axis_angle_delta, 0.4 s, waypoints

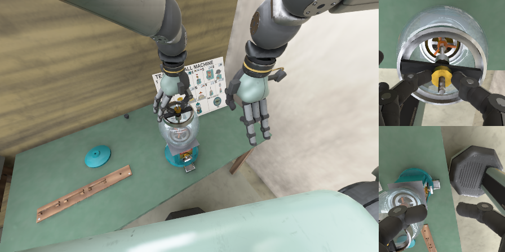R 379 -203 407, 1 0 -100, -97 -24 -1, 33, tips 0 -26 129, 23 98 133, 0 24 131, -23 100 132. L 496 -33 350, -1 1 -100, 29 -96 -1, 21, tips 0 20 144, 23 -77 145, 0 -19 146, -23 -78 145. Base. Camera 125 -14 725, 59 -10 -80, -17 -99 0

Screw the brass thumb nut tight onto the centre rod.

right position: 0.0 0.0 0.0; gripper: 3.2; thumb: 0.0 0.0 0.0; index: 0.0 0.4 -0.4; middle: 0.0 0.0 0.0; ring: 0.0 0.4 -0.4
left position: 0.0 0.0 0.0; rotation: -0.01 0.00 -1.00 42.5; gripper: 0.6; thumb: 0.0 -1.3 -0.5; index: 0.0 0.0 0.0; middle: 0.0 2.2 -0.9; ring: 0.0 0.0 0.0
base: 0.0 0.0 0.0
